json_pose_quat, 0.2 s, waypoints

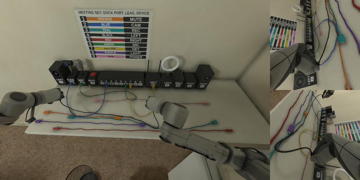R 529 -117 77, 56 -32 -76, 49 87 0, 0, tips 17 39 135, 17 61 136, 7 49 68, -11 46 60. L 583 451 78, 55 34 -76, -53 85 -1, 0, tips 17 -40 135, 17 -62 136, 7 -48 68, -11 -47 61. Base. Head 0 47. Camera 134 1 632, 68 0 -73, 0 -100 0
{"right": {"position": [0.529, -0.117, 0.077], "rotation": [0.333, 0.237, 0.908, -0.089], "gripper": 0.000, "thumb": [0.017, 0.039, 0.135], "index": [0.017, 0.061, 0.136], "middle": [0.007, 0.049, 0.068], "ring": [-0.011, 0.046, 0.060]}, "left": {"position": [0.583, 0.451, 0.078], "rotation": [0.331, -0.261, 0.902, 0.092], "gripper": 0.000, "thumb": [0.017, -0.040, 0.135], "index": [0.017, -0.062, 0.136], "middle": [0.007, -0.048, 0.068], "ring": [-0.011, -0.047, 0.061]}, "base": [0.000, 0.000, 0.000], "head": [-0.001, 0.819]}

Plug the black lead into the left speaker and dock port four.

{"right": {"position": [0.544, -0.020, 0.082], "rotation": [0.340, 0.140, 0.928, -0.050], "thumb": [0.019, 0.051, 0.131], "index": [0.020, 0.048, 0.131], "ring": [-0.011, 0.047, 0.061]}, "left": {"position": [0.616, 0.482, 0.078], "rotation": [0.336, -0.160, 0.926, 0.057], "thumb": [0.019, -0.053, 0.130], "index": [0.019, -0.048, 0.132], "ring": [-0.011, -0.047, 0.060]}, "head": [-0.002, 0.819]}
